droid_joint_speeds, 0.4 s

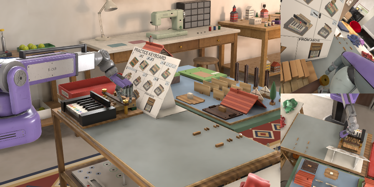R joints -34 83 109 -37 -80 88, 620 255 96, -1 0 -100, 66 -75 -1, 15, tips 15 24 122, 15 71 123, 6 36 86, -8 31 78, -18 32 70. Torso joints 687. Base. Camera -86 -1384 714, 41 86 -31, 90 -44 -4

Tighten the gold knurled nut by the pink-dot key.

[0.29, -0.03, -0.149, 0.79, 1.19, -2.27, 0.84, 0.000, 0.000, 0.000, 0.000, 0.000, 0.000, 0.000, 0.000, 0.000, 0.000, 0.000, 0.000, 0.000, 0.000, 0.000, 0.000, 0.000, 0.000, 0.000]
